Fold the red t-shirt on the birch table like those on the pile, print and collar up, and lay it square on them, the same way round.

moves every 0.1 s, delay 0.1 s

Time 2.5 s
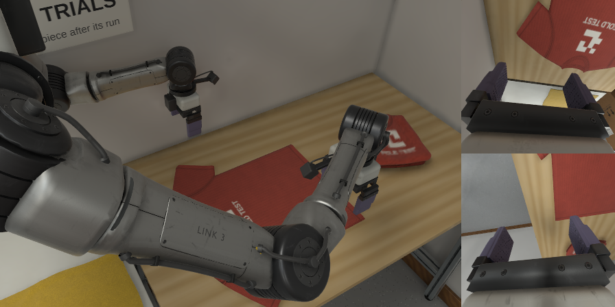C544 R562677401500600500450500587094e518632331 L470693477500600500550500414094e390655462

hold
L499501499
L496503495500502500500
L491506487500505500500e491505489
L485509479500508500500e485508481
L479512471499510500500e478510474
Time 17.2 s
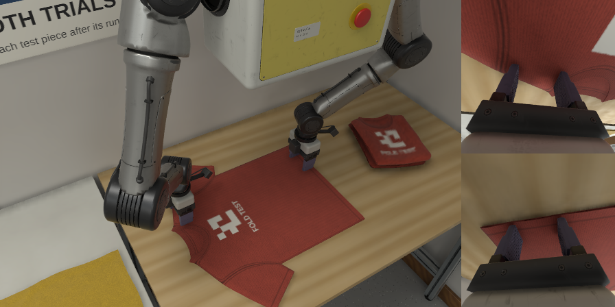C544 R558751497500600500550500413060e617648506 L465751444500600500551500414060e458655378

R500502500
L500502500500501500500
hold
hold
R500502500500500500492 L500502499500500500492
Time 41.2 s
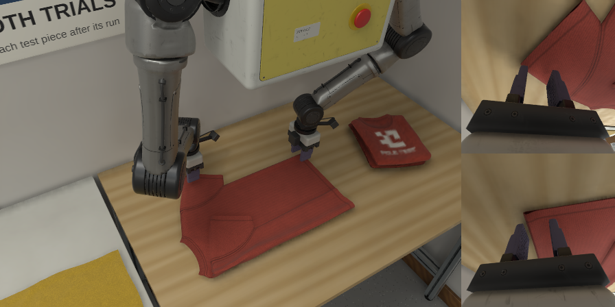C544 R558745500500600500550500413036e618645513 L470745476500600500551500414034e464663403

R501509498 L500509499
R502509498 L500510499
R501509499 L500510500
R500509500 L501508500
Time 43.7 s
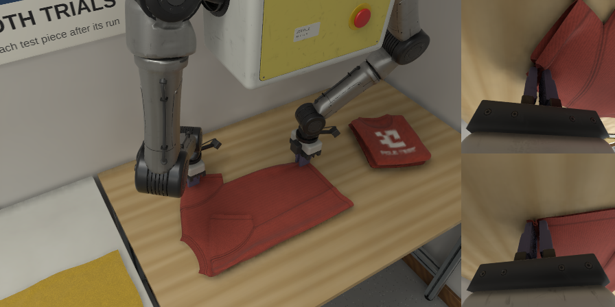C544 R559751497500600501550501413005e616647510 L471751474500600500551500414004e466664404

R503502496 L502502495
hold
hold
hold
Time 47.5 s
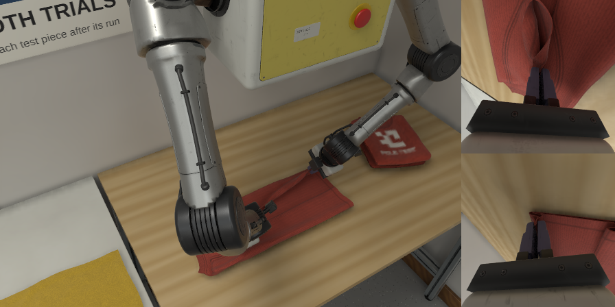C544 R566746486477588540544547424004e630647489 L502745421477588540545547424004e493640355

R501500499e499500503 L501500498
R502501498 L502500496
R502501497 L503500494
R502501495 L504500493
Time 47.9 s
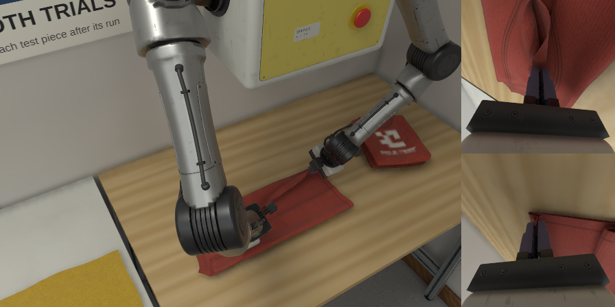C544 R567746485477588541544547424004e629647489 L502745420477588540545547424004e494640355

R502501495 L504500493
R503501496500500500520 L503500495500500500521
L502500497
R501500499
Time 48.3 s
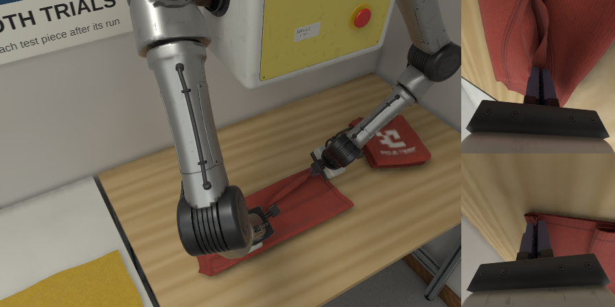C544 R568747483476588541544547424004e630647488 L504745417476588540545547424004e494639354

hold
hold
hold
hold
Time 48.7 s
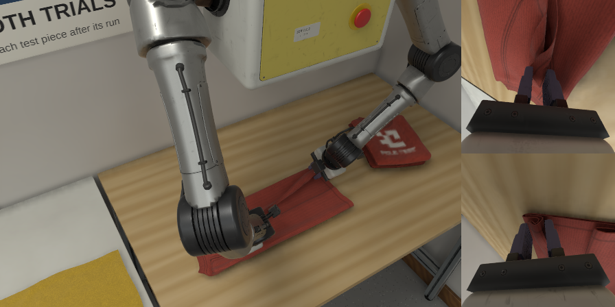C544 R568747483477588541544547424024e630647488 L504745417477588540545547424024e494639354

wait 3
R500499500
L500499500
R500499499 L500499499
R502500496498500499500 L502500496497500499500
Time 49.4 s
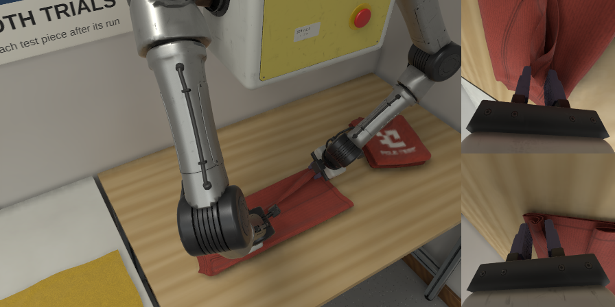C544 R568746483477588541544547424024e630646488 L504745417477588540545547424025e494639354

R503500493495500498500 L503500494495500497500
R504501492493500497500 L504500493494500496500
R504501493493500496500 L504500492494500497500
R505501492494500496500 L505500491493500497500
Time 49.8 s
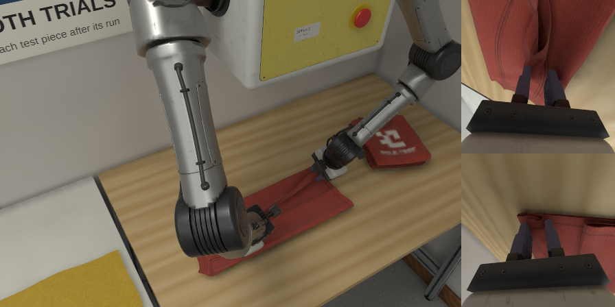C544 R569747481479592534546540421024e630646489 L505745415480592534546540421025e494638353

R505500492494500496500 L506499491493500496500
R505500491494500496500 L505499492494500496500
R504500492493500497500 L504499492494500496500
R505501492493500497500 L505500491494500496500
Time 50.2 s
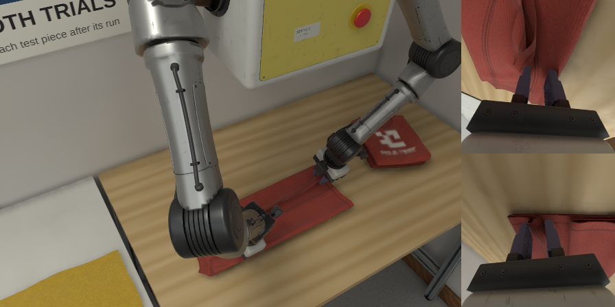C544 R571747477485595526548530418024e631645490 L507745411485595526548530418025e492638352

R505501492494500496500 L505500491493500497500
R504500491494500496500 L504500493493500497500
R504499492494500496500 L504499493494500496500
R504495494494500497500 L504494493494500496500
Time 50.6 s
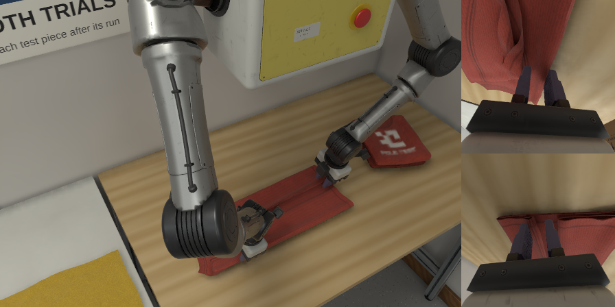C544 R573747474490598517549520415024e631645492 L509745408490598517549520415025e489638352

R503489495494500497500 L503488493494500497500
R503483495494500497500 L503483494495500497500
R502480495495500497500 L503480496495500497500
R502479496495500497500 L502479497495500497500
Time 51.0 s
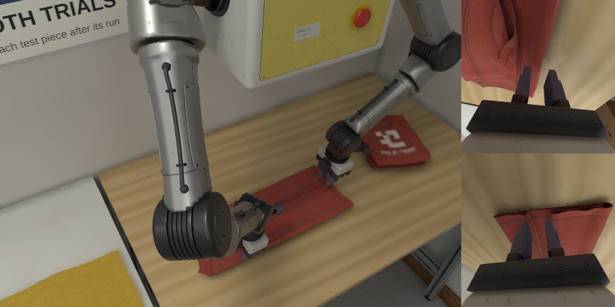C544 R574742472494599509550511414024e632643495 L510739405495599509550511414025e486637350

R502479498495500497500 L502479498494500497500
R501481500494500497500 L500481499494500497500
R500485499495500497500 L500485500495500497500
R500491500497500498500 L500491499
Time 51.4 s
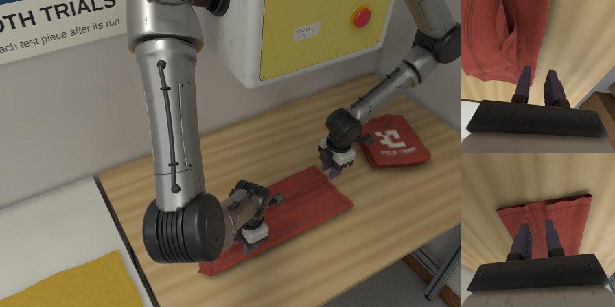C544 R575733471499600502550502413024e635639498 L511731405499600501551502414025e484634347

hold
hold
hold
L497501508500500500475
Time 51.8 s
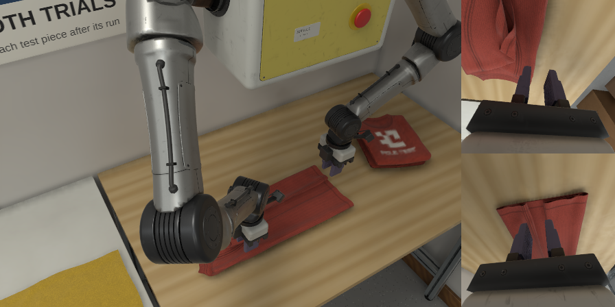C544 R575732471500600500550500414024e635639500 L511729404500600500551500414025e483633346

L494501517
L491502525
L489503526
L489505527
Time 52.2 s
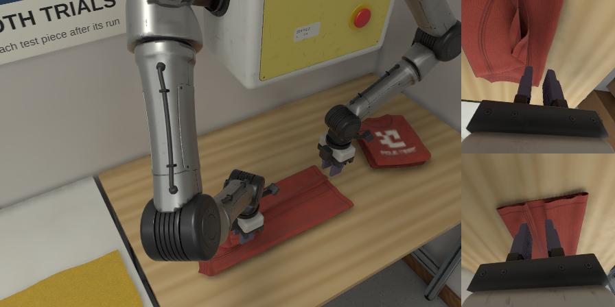C544 R575732471500600500550500413024e635639500 L508730412500600500551500414016e482637349

L489506528
L490508528
L490511527
L490516525
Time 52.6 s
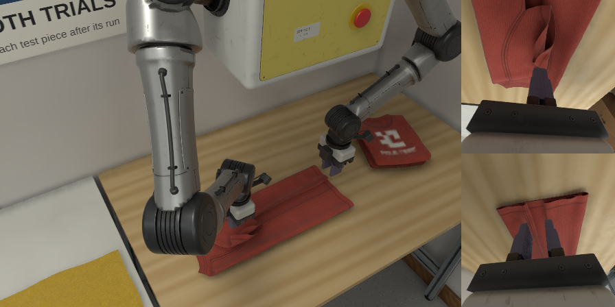C544 R575732471500600500550500413024e635639500 L504733423500600500551500414000e481643356

L491521523
L494524516
L497524508
L500522501
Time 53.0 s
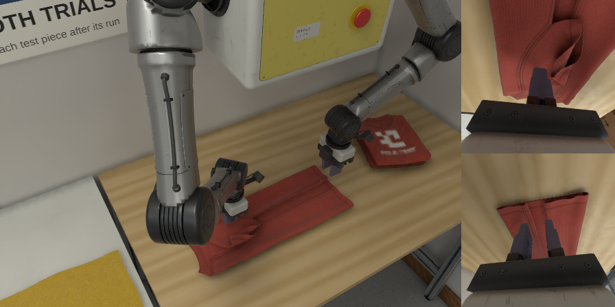C544 R575732471500600500550500413024e635639500 L500742431500600500551500414000e480650365

L502518497
L504511494
L505504491
L506500489e507496494
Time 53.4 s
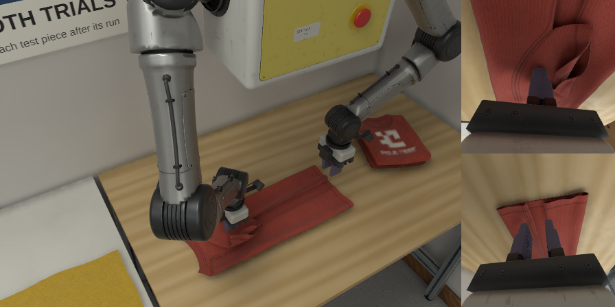C544 R575732471500600500550500413024e635639500 L501748429500600500551500414000e480652368

L507500489
L508500489
L508500488
L508500487
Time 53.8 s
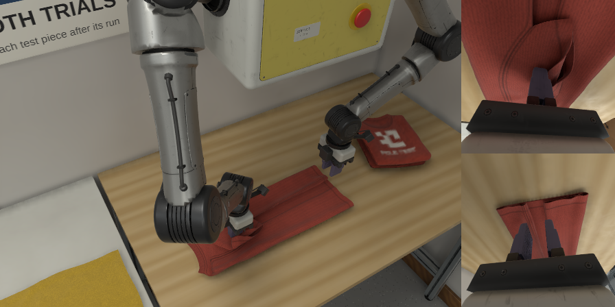C544 R575732471500600500550500413024e635639500 L504748425500600500551500414000e483650366

L509500485
L510499485
L510498485
L509497486
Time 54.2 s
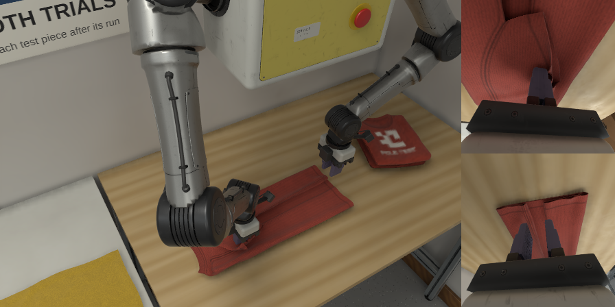C544 R575732471500600500550500413024e635639500 L508748419500600500551500414000e485648363

L508496487
L507492489
L506488490
L504486493
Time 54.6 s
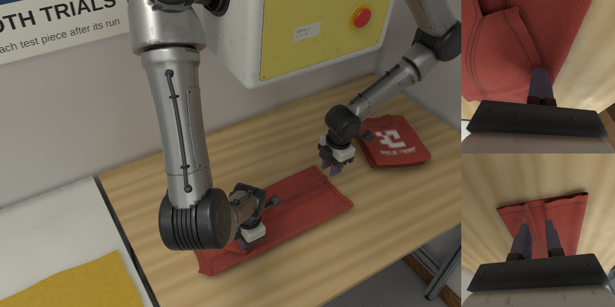C544 R575732471500600500550500413024e635639500 L512745414500600500551500414000e486645359

L502486496
L501486499
L502486499
L502486498
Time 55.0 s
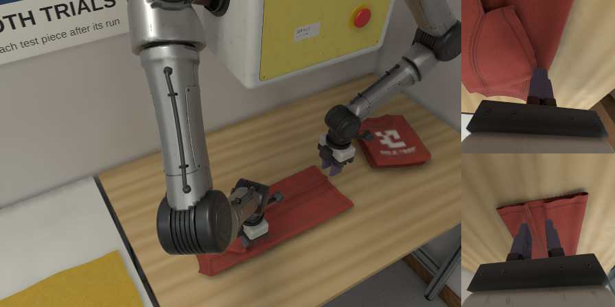C544 R575732471500600500550500413024e635639500 L513739412500600500551500414000e487642355

L501486499
L500487499
L500488500
L500493500
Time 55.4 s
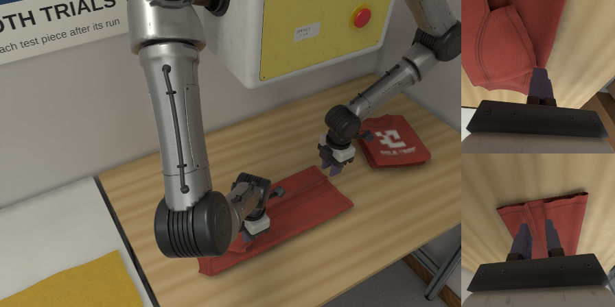C544 R575732471500600500550500413024e635639500 L513734412500600500551500414000e486639352

L500497500
hold
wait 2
B500501496
B500502488
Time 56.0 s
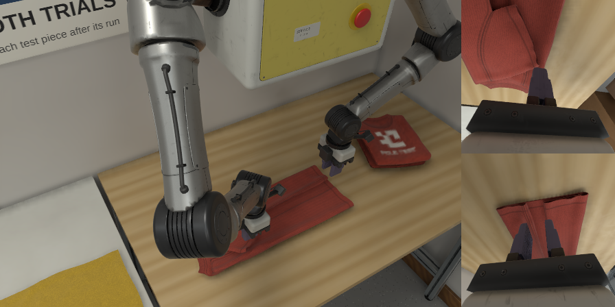C544 R575732471500600500550500413024e635639500 L513732412500600500551500414000e486638351

B500504479
B500506470
B499508462
B499509454
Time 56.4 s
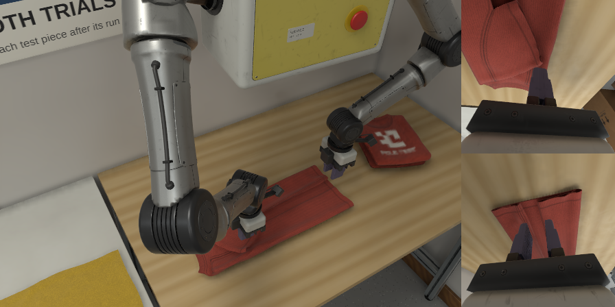C544 R576732467500600500544500410024e637639493 L510732412500600500545500411000e481638353

B499511446
B498513439
B497514433
B497516428
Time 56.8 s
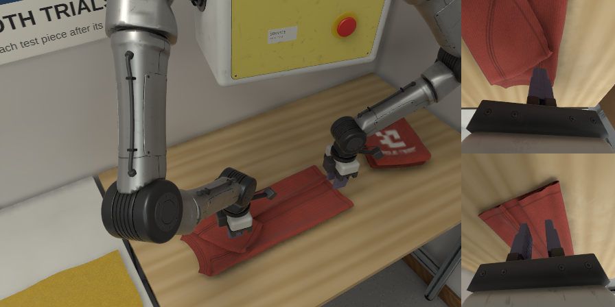C544 R576732456500600500529500404024e641639474 L503732413500600500530500405000e465638359

B496517423
B494517419
B493517416
B492518414
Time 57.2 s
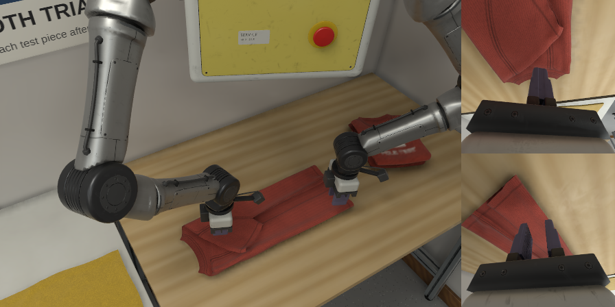C544 R574732440500600500507500400024e642639445 L493732415500600500508500400000e445638370

R499500501 B490518413
B488517413
B488516414
B488515415
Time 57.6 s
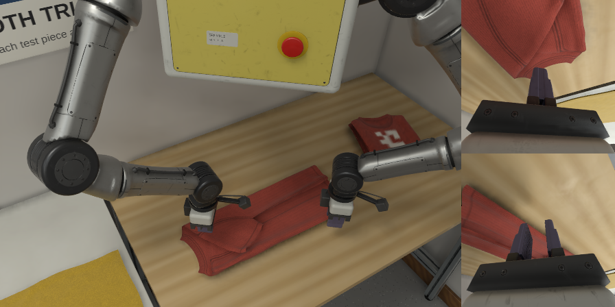C544 R569732422500600500483500402024e635639410 L483732417500600500483500401000e426638386

B487514417
B487512421
B487511426
B488509431
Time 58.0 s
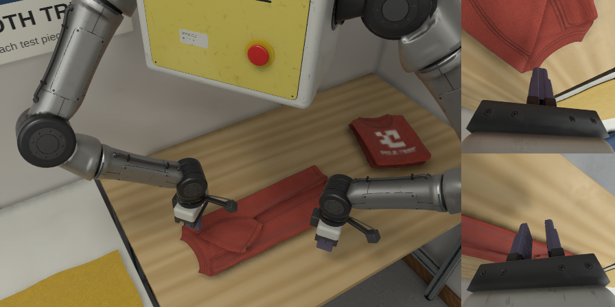C544 R560732405500600500460500408024e621639377 L476732420500600500461500408000e413638403

B489508437
B490506443
B491505450
B493504458
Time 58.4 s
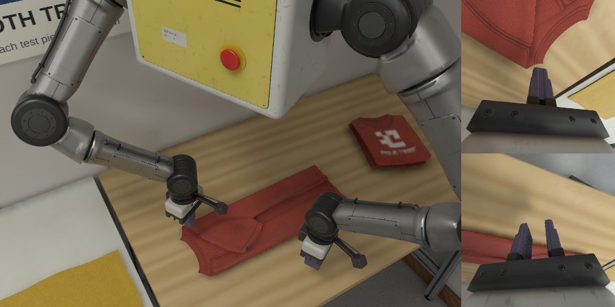C544 R552732393500600500445500417024e606639354 L472732423500600500445500416000e406638418

B494503467
B495501475
B497501484
B499501493
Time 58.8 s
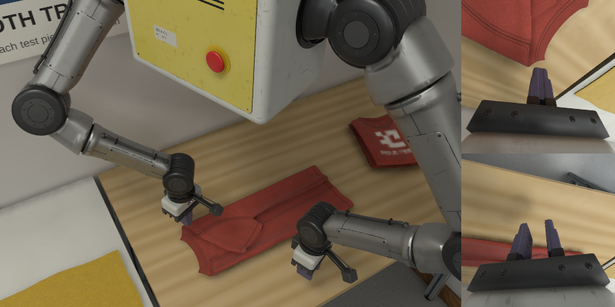C544 R547732387500600500437500422024e597639342 L470732423500600500438500422000e404638426

hold
hold
hold
L500500500
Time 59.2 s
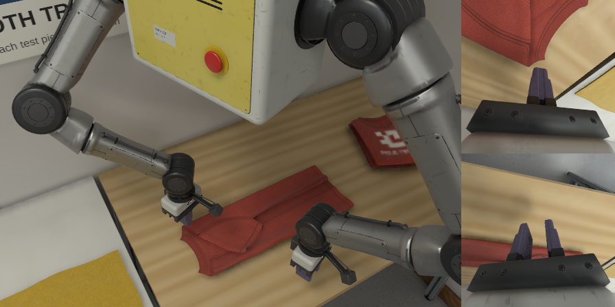C544 R547732386500600500437500422024e595639341 L470732424500600500437500422000e404638427

hold
hold
R504499505500501500500 L507498506500501500500
R508498511500503500500 L514496513500503500500
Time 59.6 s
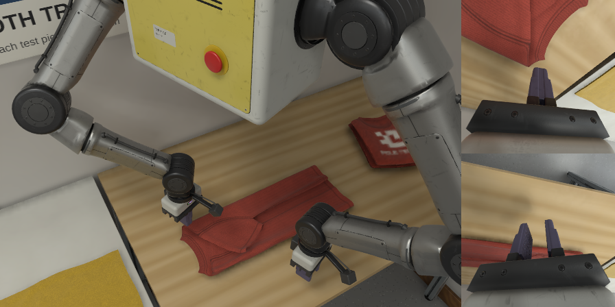C544 R547732387500600500437500422024e595639341 L470732424500600500437500422000e404638427

R512497516500504500500 L521495519500504500500
R512497517500504500500 L523495520500504500500
R512498518500503500500 L526494521500504500500
R513498520500503500504 L528494522500504500510
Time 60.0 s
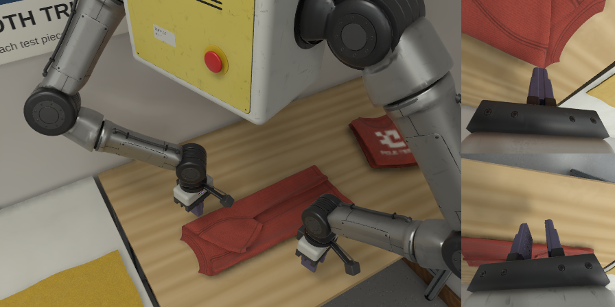C544 R551731393500600500433500426024e597639343 L479730431500600500433500426000e407642431

R515498522500504500500 L531495524500503500500
R516498523500504500508 L533496525500503500517
R517499524500504500500 L535497527500504500500
R517500526500503500505 L537497528500504500514
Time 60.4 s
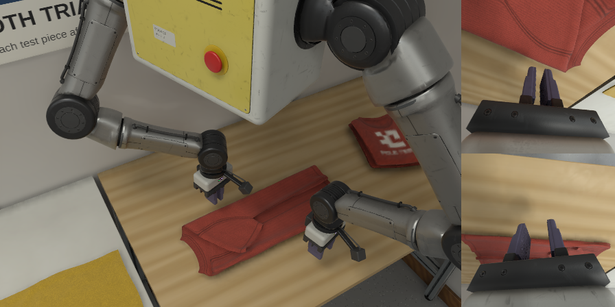C544 R557730402500600500429500429032e599640347 L491728441500600500430500429016e415649436

R516500528500503500500 L539498527500503500500
R516499529500504500503 L540498526500503500508
R517500529500504500500 L541499526500504500500e538516514
R516501530500504500504 L543499526500504500508
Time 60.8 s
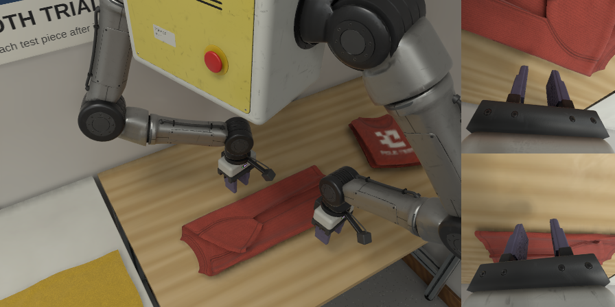C544 R564730413500600500425500433039e601642353 L507727453500600500426500433033e427657443

R515502532500503500500 L545501525500504500500
R515504533500503500500 L545503524500504500503
R514505532500504500500 L545504524500504500500
R513506531500504500500 L544506522500503500500
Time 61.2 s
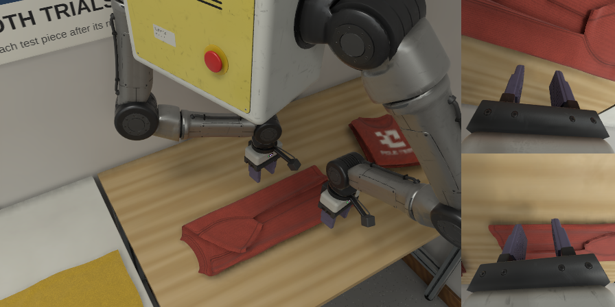C544 R570731427500600500422500437043e601644362 L525728463500600500422500437044e445663451

R512507530500503500500 L543508521500503500500
R512507529500503500500e501505524 L542509520500503500500
R512507526500504500500 L539509519501504500500
R513508523500504500500 L537510518501504499500
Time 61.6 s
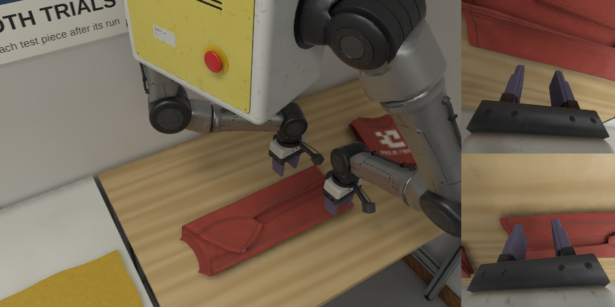C544 R575734439500600500419500441043e601647372 L543732472499600500419499441044e463664458

R511509520500504500500 L533511517500504499500
R510509519501503500500 L530512516500503500500
R510511516501503500500 L527513514500503500500
R510513514500504500500 L524515512500504500500
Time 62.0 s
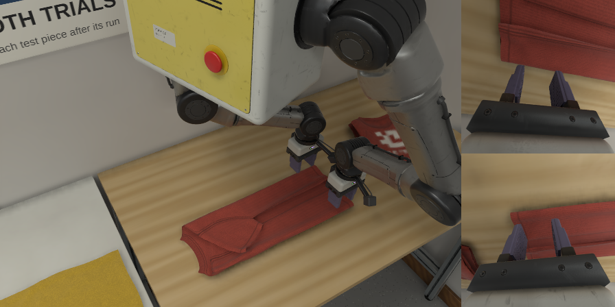C544 R579738448500600500416500445043e599649379 L556737480499600500416500445044e479662465

R508513512500504500500 L520515510500504499500
R506511510500503500500 L516514509500504499500
R504506505500502500500 L510508505
L504503502
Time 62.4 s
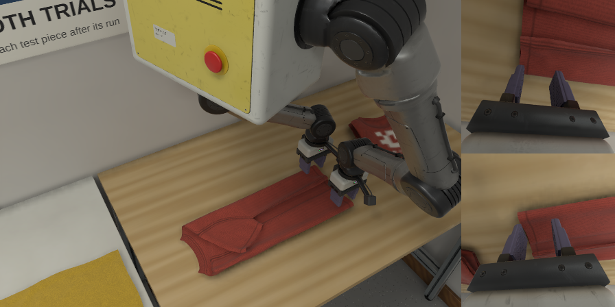C544 R582743452499600500414499449043e597651385 L564743484500600500413500450044e492658470

R500500500
hold
hold
R500502499 L499502500e501499504
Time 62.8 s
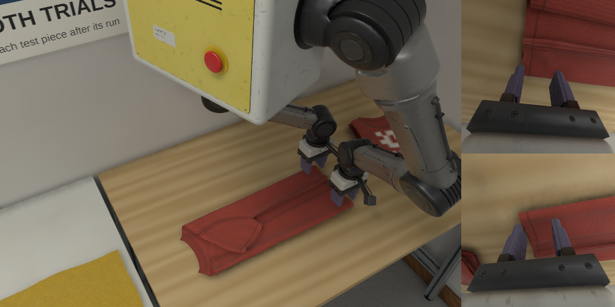C544 R583743452499600500413500450043e597651386 L564743484500600500413500450044e494658471

R500505499 L499505500e502498506
R499507498 L498507500e503498507
R499508498 L499508500e504498505
R500509498 L499509500e506497505
